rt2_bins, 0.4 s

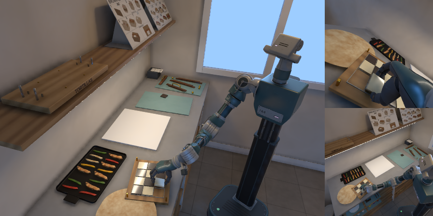R 669 -251 46, 19 -8 -98, 60 -78 18, 47, tips 15 14 124, 24 76 125, 6 76 125, -10 43 55, -22 42 50. Base. Camera 1269 294 1009, -62 -57 -53, -69 72 3

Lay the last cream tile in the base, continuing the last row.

0 123 129 126 128 128 128 168 128 128 128 128 128 128 128 128 128 128 128 128 128 128 128 128 128 128
